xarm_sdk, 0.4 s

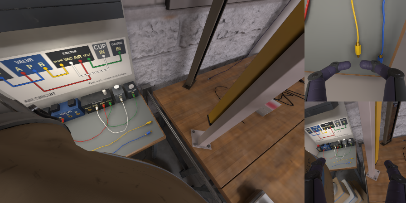R 240 -255 544, 45 78 -44, 76 -59 -27, 126, tips 0 -74 146, 0 74 147. L -100 532 61, -10 19 -98, -58 -81 -10, 17, tips 0 17 131, 0 -16 131. Base. Head 27 51. Camera 79 33 671, 56 29 -78, 45 -89 0
right.set_servo_cartesian([239.8, -255.5, 544.1, -148.6, -59.3, 24.4])
right.set_gripper_position(850)
right.move_thumb(0.0, -74.4, 146.1)
right.move_index(0.0, 73.7, 146.7)
left.set_servo_cartesian([-100.2, 532.0, 61.4, -174.2, 10.6, -34.3])
left.set_gripper_position(112)
left.move_thumb(0.0, 16.9, 130.6)
left.move_index(0.0, -16.4, 130.9)
base.move(0.0, 0.0, 0.0)
head.move(27.0, 50.9)

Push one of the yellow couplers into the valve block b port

right.set_servo_cartesian([239.7, -255.4, 544.1, -148.6, -59.3, 24.3])
right.move_index(0.0, 73.6, 146.7)
left.set_servo_cartesian([-99.6, 531.0, 57.8, -174.7, 9.8, -33.9])
left.set_gripper_position(139)
left.move_thumb(0.0, 19.9, 130.6)
left.move_index(0.0, -19.4, 130.9)
base.move(0.1, 0.2, 0.0)
